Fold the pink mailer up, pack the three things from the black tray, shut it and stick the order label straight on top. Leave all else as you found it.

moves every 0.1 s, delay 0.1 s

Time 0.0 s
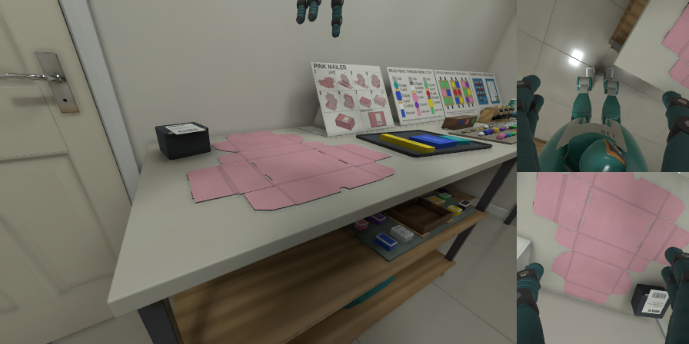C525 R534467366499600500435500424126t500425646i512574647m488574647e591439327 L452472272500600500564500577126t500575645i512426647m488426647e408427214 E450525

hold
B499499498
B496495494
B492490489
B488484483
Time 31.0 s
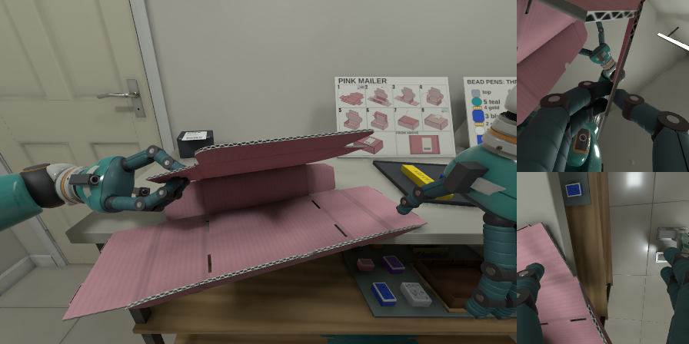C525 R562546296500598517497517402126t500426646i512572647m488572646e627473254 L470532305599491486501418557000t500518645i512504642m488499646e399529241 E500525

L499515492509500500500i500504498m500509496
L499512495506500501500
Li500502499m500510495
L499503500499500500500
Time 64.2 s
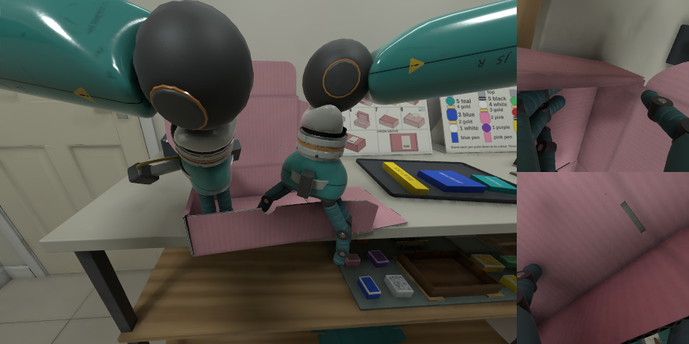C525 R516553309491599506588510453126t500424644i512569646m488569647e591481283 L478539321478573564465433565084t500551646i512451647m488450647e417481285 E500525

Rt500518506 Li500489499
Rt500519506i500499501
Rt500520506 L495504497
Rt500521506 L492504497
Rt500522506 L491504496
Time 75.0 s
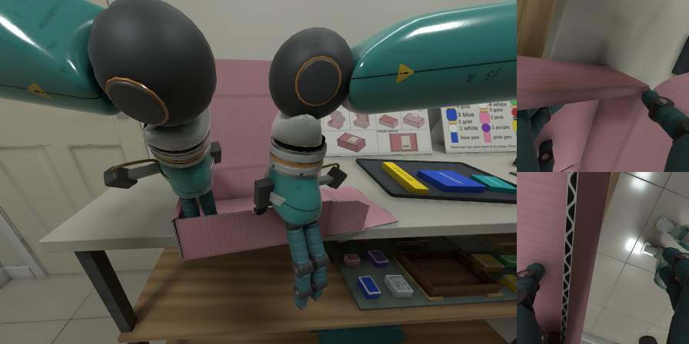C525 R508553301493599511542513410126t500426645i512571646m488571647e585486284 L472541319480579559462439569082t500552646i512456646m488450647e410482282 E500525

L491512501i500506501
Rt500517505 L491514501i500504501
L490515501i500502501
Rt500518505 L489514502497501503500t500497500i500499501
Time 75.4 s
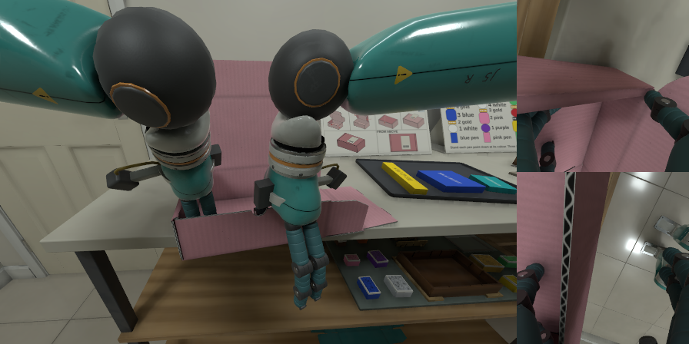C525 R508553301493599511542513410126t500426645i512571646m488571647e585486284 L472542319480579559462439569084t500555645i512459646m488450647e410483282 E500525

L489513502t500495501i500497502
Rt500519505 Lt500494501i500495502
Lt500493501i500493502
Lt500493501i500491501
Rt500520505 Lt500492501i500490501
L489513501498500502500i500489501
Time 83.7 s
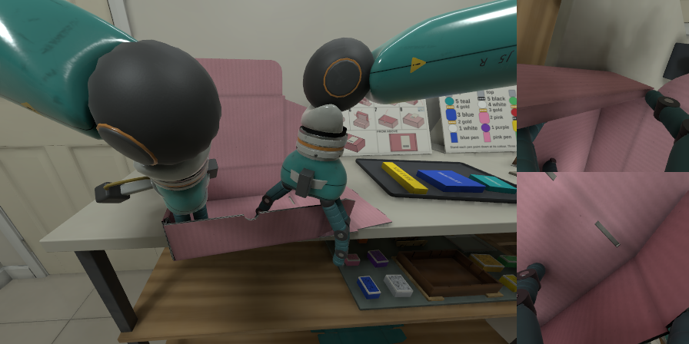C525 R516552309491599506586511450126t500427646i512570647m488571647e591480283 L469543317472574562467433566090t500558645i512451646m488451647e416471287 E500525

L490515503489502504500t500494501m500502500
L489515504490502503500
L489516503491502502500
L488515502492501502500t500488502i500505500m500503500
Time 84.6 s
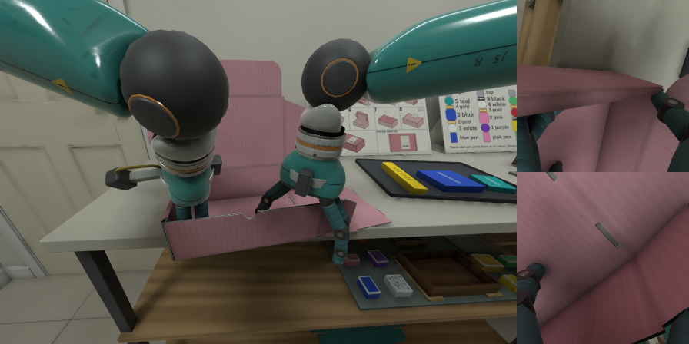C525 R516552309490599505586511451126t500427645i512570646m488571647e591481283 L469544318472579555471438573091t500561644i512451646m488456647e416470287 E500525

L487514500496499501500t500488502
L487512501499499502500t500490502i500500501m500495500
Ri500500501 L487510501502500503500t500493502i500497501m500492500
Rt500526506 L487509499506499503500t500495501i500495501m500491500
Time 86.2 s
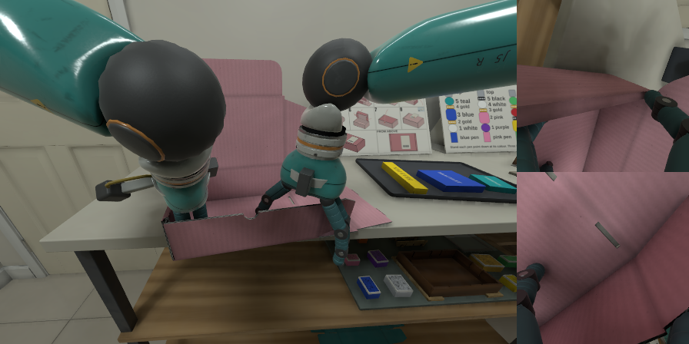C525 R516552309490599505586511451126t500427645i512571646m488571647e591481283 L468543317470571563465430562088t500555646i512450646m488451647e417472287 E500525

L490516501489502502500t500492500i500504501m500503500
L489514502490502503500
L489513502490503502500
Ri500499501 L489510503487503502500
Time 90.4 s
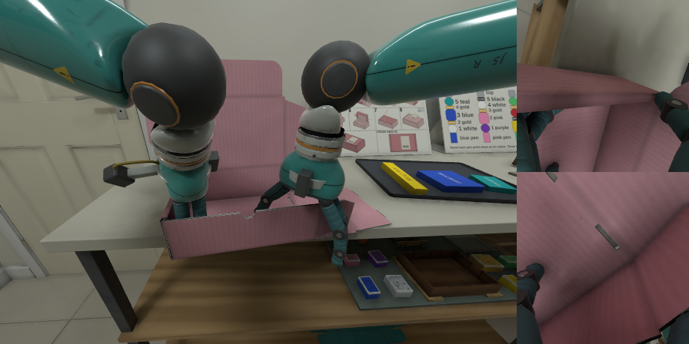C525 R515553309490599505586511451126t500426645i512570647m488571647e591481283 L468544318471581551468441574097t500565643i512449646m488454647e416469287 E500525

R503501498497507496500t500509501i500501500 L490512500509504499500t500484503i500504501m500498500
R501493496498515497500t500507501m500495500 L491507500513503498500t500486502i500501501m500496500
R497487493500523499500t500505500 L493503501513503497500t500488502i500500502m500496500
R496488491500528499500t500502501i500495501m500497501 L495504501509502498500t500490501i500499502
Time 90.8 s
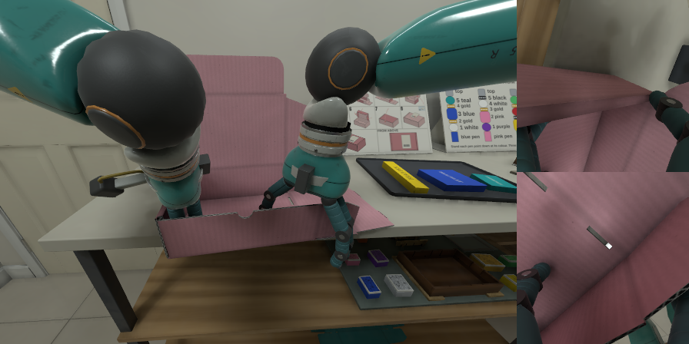C525 R515548306491599508571513430117t500434646i512571647m488565647e593479282 L466542318476572565465431563087t500555645i512450646m488451647e412470285 E500525

R498494489499531499500t500512503i500487503m500489502 Lt500493501m500498500
R499501488499531499500t500500499i500498500m500500499 Lt500494500i500499501
R500505486499531499500t500498499i500498499m500502499 Li500499501
R500509482499526499500t500498499i500501499m500501499 Li500499501
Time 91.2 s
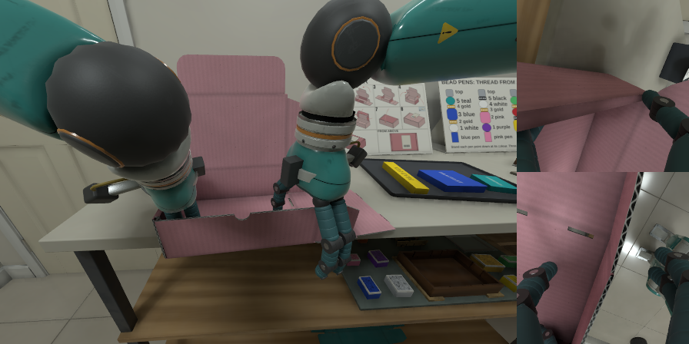C525 R515547301496599510532511406111t500436646i512565648m488563647e591481282 L466542319476571567465430562084t500551645i512450646m488450647e412471284 E500525

R501511479499520500500t500510502i500492502m500492502 L499507499500501500500i500498501
R501509479499514500500t500501500i500501500m500500501 L499507499500503500500
R499505482500508500500t500496499i500501499m500504500 L499507498500505500500t500498500
R496503486500505499500i500503498 L499508498500506500500
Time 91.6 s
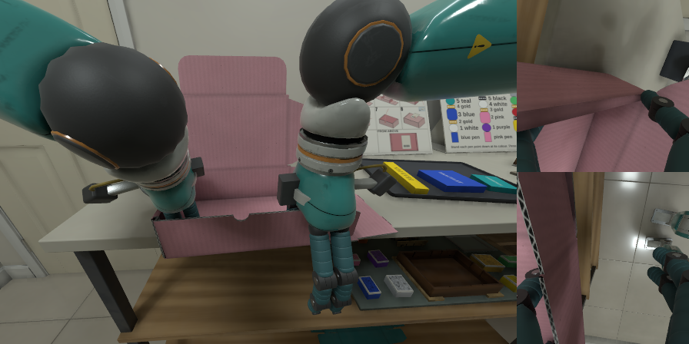C525 R516550293498599511516511402106t500439647i512563648m488561648e591485282 L466542319479570568468429563083t500551645i512450647m488450647e411470284 E500525

R495503490499505500500 L499507499499506500500
R495502492499504500500m500502499 L498507499499505500500
R496502493499504500500 L498507499500504500500i500497500
R497502496 L499507499500503500500i500496500
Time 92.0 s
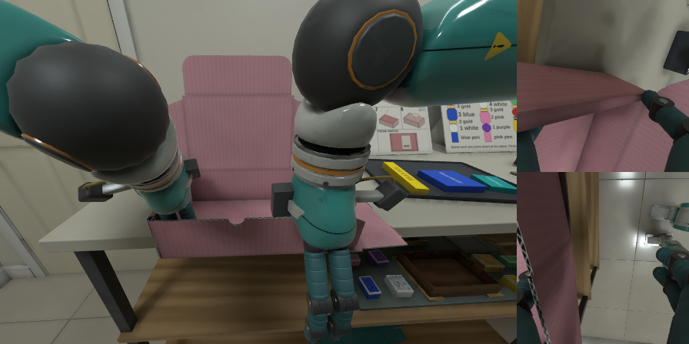C525 R514550289499599511509511401113t500434646i512564647m488564647e589486282 L466542319483570569472430565084t500551645i512451647m488450647e409470283 E500525

R498501500 Lt500498501
R498496513
R498492523
R499494518 L498507499t500498500i500495500
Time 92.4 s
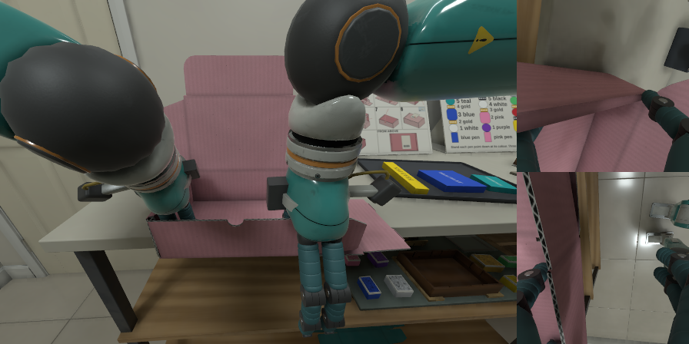C525 R513548294499599510508510401113t500434646i512564647m488565647e588485283 L466543319484570569473430565084t500551646i512451647m488450647e408469283 E500525

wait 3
Li500494500
hold
R499502500
Li500493500
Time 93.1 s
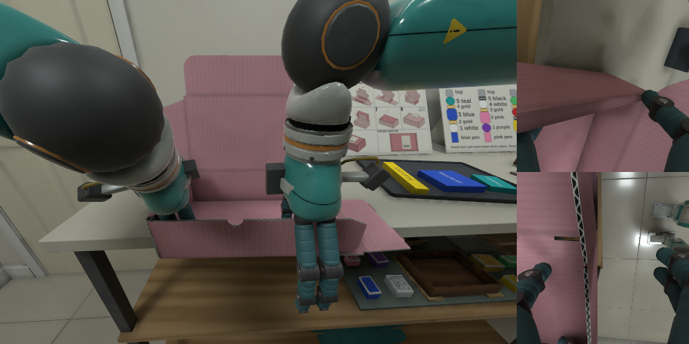C525 R513547295499599510508510401113t500434646i512564647m488565647e588484283 L466543319484571569473430566084t500551646i512451647m488450647e408470283 E500525

hold
hold
R501491500499497500500e502490502 L499507499500502500500i500492500
R504482499498493500500 L499508500500504500500
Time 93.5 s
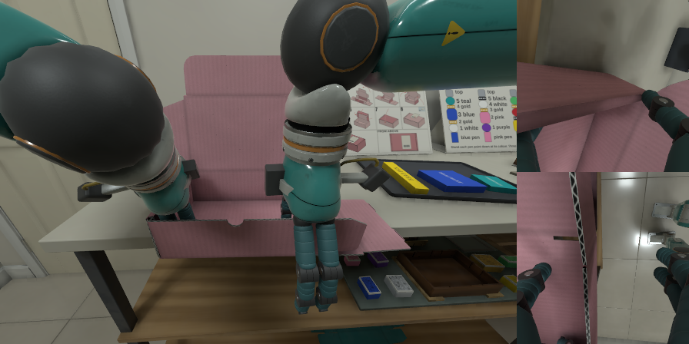C525 R513544295498600510512510401113t500434646i512564647m488565647e588483283 L466542319485571569474430566084t500552646i512451647m488450647e408469283 E500525

R509486501496484502500 L500508500500504500500t500498500
R515496504493476503500 L500508500500504501500e499500500
R518502506492472502500 Li500491500
R517503507492471502500 L499508501500502500500
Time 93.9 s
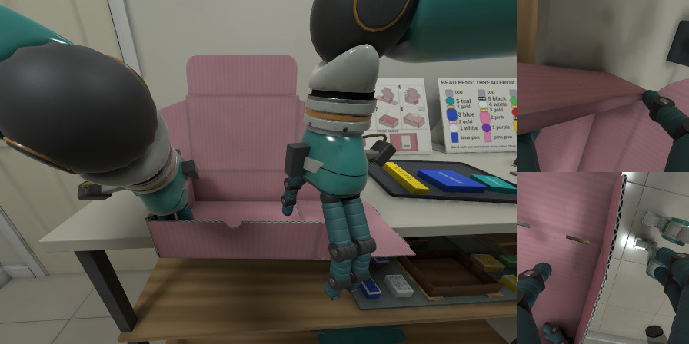C525 R519542296494600501541503409113t500434646i512564647m488565647e595479281 L467543319487571570477430567084t500552646i512451647m488450647e408468283 E500525

R517503507492471503500 Li500490500
R520502508493472503500 Li500489499
R531498511495479502500
R542493514496487501500
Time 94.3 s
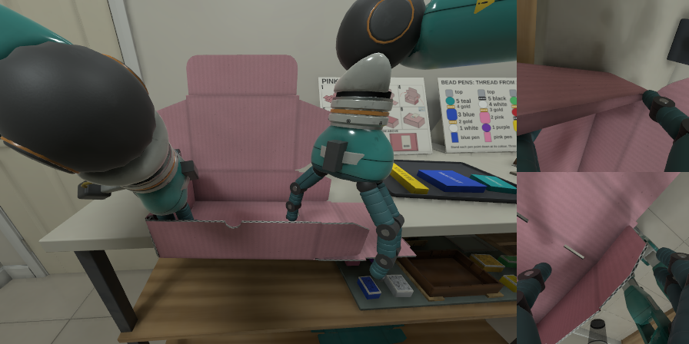C525 R531542300493599488574497432113t500434646i512564647m488565647e602477278 L467543319488571570477430567085t500552645i512451646m488450647e408468283 E500525

R546489518498494501500
R545487522 L499508500i500488500
R540487529
R534487536 Lt500497500
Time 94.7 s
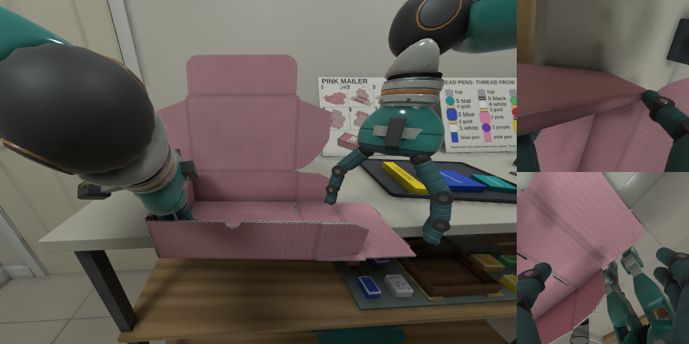C525 R550536311492599487576497435113t500434646i512564647m488565647e611472272 L467543319488570570477429567084t500552645i512451646m488450647e407468283 E500525

R522491544
R510497549 Li500487500
R496507547
R486515539
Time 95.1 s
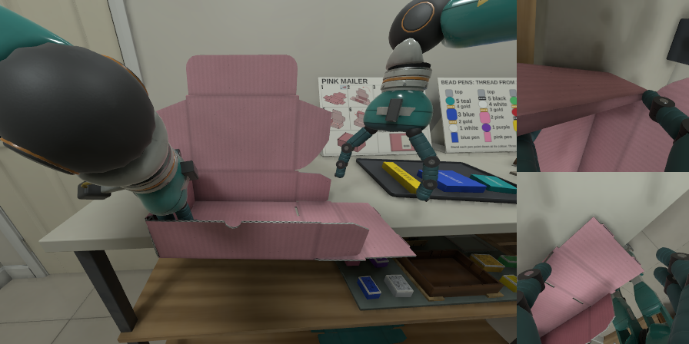C525 R553536328492599486576497435113t500434646i512564647m488565647e603473277 L467543319488570570477429567084t500552645i512451646m488450647e407468283 E500525

R478519521501500499500 Li500486500
R475519502
R480514480
R487508466 Li500485499
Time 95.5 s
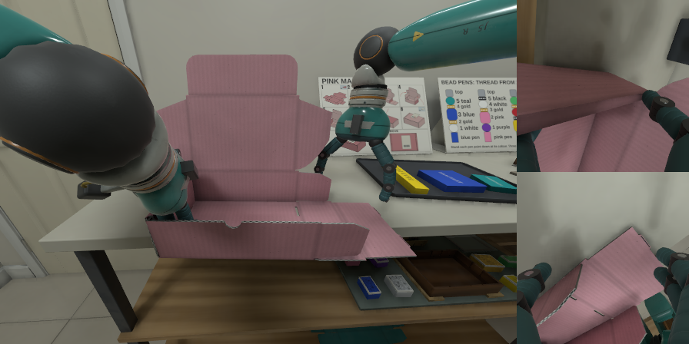C525 R544543329493599486576497435113t500434646i512564647m488565647e597477281 L467543319488571570477430567084t500552645i512451647m488450647e408468283 E500525

R487503465
R482500473
R477500481 Li500484499
R472501487499499500500
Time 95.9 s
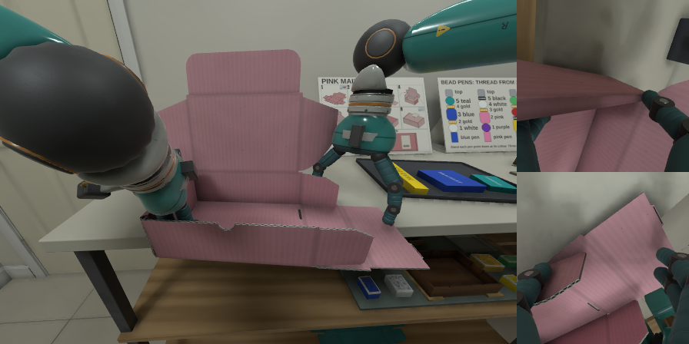C525 R538543317493599488575497434113t500435646i512564647m488565647e600477279 L466543319487571570478430567084t500551645i512451647m488450647e407468283 E500525

R468501494
R466500501t500498499 Li500483498
R470500510t500496498 Li500482498
R476501516t500496498
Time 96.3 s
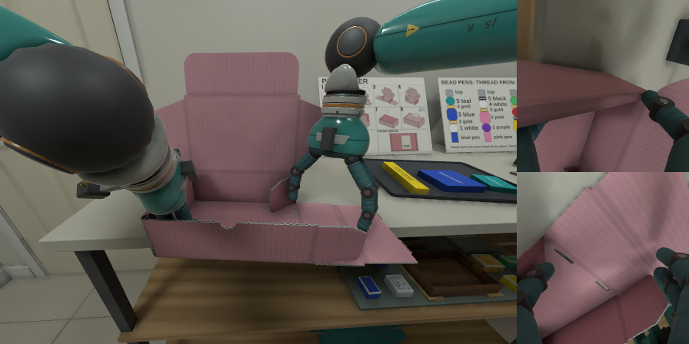C525 R524543318493599486576497435111t500436646i512564647m488565647e592478283 L466543319487570570477429567084t500551645i512452647m488450647e408468283 E500525

R486501512t500496498 Li500481498
R498500505t500496499
R519498499
R537496495 Li500480498
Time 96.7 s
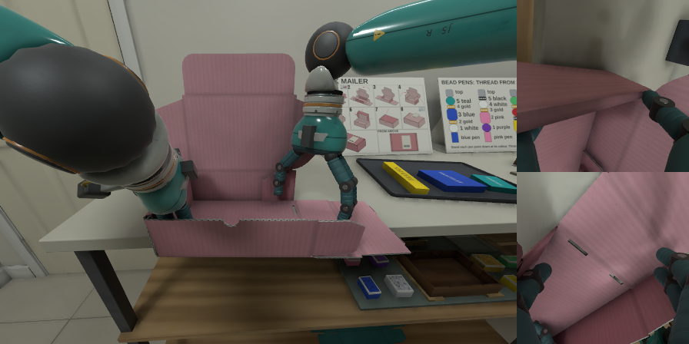C525 R525543319493599487576497435114t500433645i512564647m488565647e590478284 L466543319487570570477429567084t500552645i512451647m488450647e408468283 E500525

R545495489 Li500480497
R543495483t500500501 Li500479497
R537493475t500502501e538488477
R531492468e536487475
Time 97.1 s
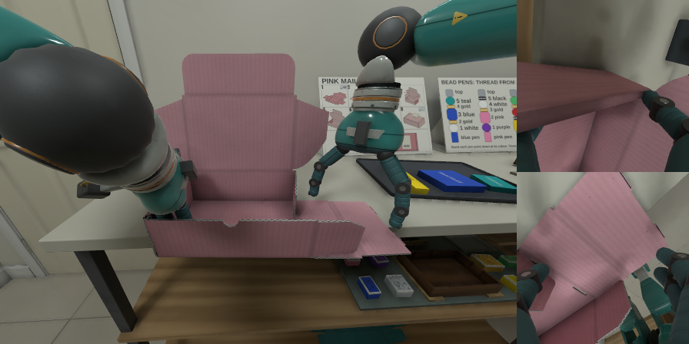C525 R543540312493599487576497435115t500433645i512564647m488565647e607475275 L466543319487570570477429567084t500552645i512451647m488450647e407468283 E500525

R527492464e533488474 Li500478497
R524493462e531489473 Lt500498501
R517492459e526489474 Li500478496
R508494457e521490478
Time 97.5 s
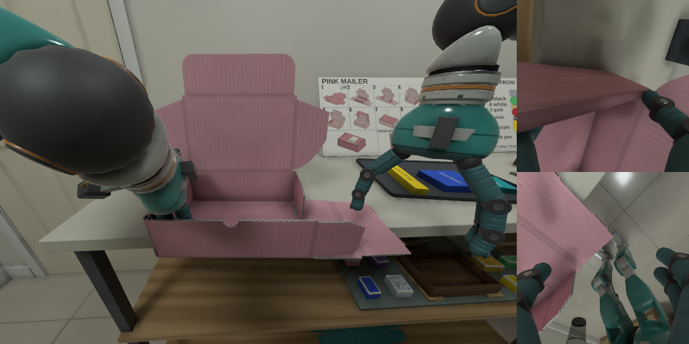C525 R554536293493599488576497435113t500434646i512564647m488565647e621470263 L466543319487570570478429567084t500552646i512451647m488450647e407468283 E500525

R497500461499500501500 Li500477496
R488508467
R478515482499500500500
R472520498 Li500477496
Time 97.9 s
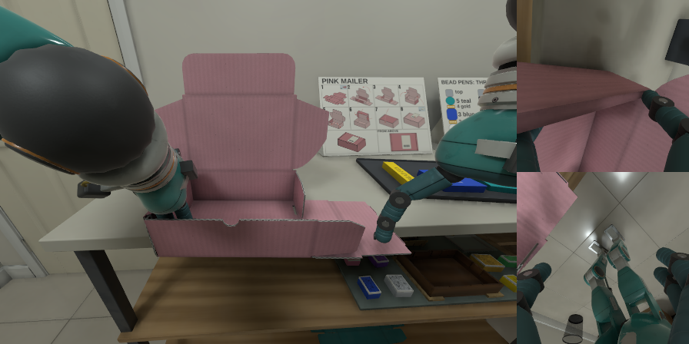C525 R547540281493599487576497435113t500434646i512564647m488565647e622471261 L466542319487570570478429566084t500552646i512451646m488450647e407468283 E500525

R478516519
R488508535 Lt500498500i500476496
R490503536
R485500530
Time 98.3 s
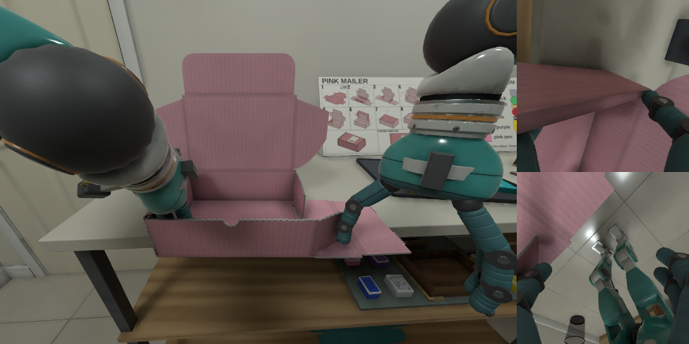C525 R542543292493599486576497435112t500435646i512564647m488565647e613476270 L466542319487570570478429566084t500551646i512450646m488450647e408468283 E500525

R479500522
R475500514
R472500505
R472500498e479501513 Li500475497
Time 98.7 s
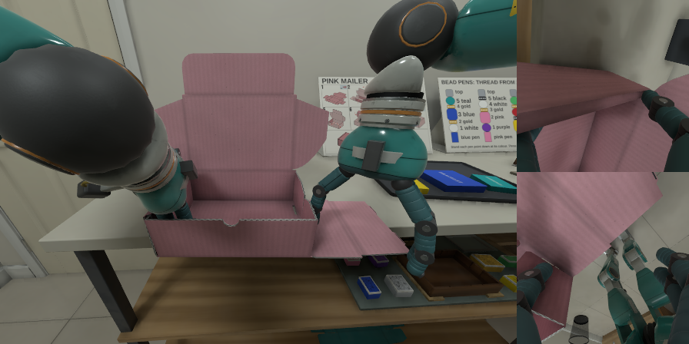C525 R530543298492599486576497435112t500435646i512564647m488565647e604478276 L466542319487570570478429566084t500551646i512450646m488450647e408468283 E500525

R474501490t500498499 Lt500498499i500475496
R478501484
R488501488
R496500496 Lt500499500i500475496
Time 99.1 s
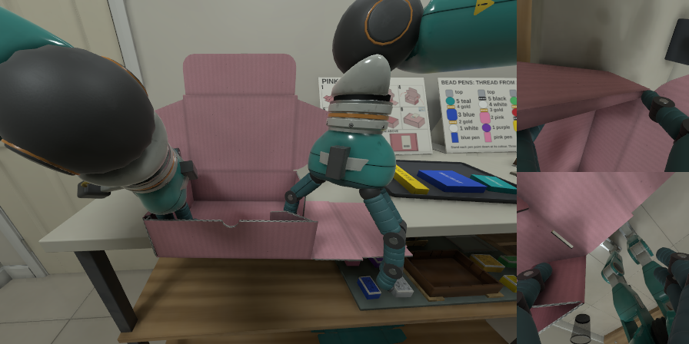C525 R523544293493599487576497435113t500434645i512564647m488565647e598479280 L466542319487570570478429567084t500551645i512450647m488450647e408468283 E500525

hold
Rt500499500
Li500474496
Lt500499501
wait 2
R500500501 Li500473495
hold
Rt500501500
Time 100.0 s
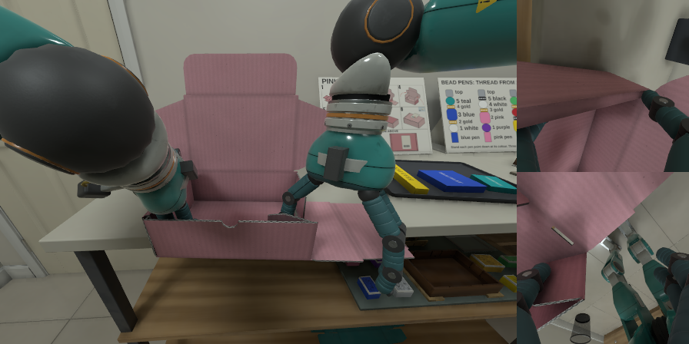C525 R523543293492599486576497435114t500433645i512564647m488565647e598479280 L466542319487570570478429567084t500551646i512450647m488450647e408468283 E500525

hold
Li500473495
hold
Re499507499 Lt500499500
R499500500e499521496 Li500472495
R499500500500499500500t500500501e497532493
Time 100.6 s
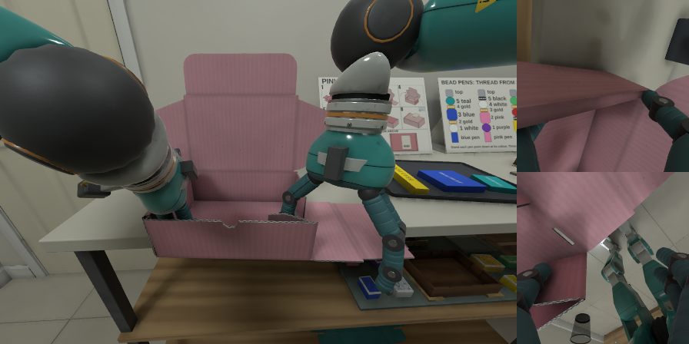C525 R522543293492599487576497435113t500434645i512564647m488565647e598483279 L466542319487570570478429567084t500551646i512450647m488450647e408468283 E500525

Re495535492
Re493535491 Li500472494
R499501500e490536490
R498501500e487535490
